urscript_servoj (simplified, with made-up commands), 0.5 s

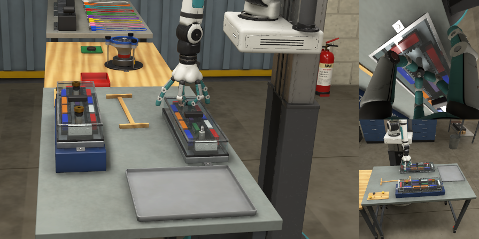R joints -32 35 140 1 5 -70, 324 164 919, 0 0 -100, -17 98 0, 20, tips 0 -18 132, 89 -29 145, 10 14 132, -11 14 132, -89 -29 145. Torso joints 836. Base. Camera 567 2098 1583, -11 -93 -35, -99 10 5
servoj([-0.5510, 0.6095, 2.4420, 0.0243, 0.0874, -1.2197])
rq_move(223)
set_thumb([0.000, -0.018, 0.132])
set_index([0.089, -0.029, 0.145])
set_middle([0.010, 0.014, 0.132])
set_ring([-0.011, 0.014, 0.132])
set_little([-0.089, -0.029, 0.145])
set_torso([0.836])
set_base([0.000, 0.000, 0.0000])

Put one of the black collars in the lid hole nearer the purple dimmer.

servoj([-0.5489, 0.6085, 2.4433, 0.0232, 0.0877, -1.2206])
rq_move(219)
set_thumb([0.000, -0.019, 0.132])
set_index([0.089, -0.029, 0.146])
set_middle([0.011, 0.015, 0.132])
set_ring([-0.011, 0.015, 0.132])
set_little([-0.090, -0.029, 0.145])
set_base([0.000, 0.000, 0.0001])
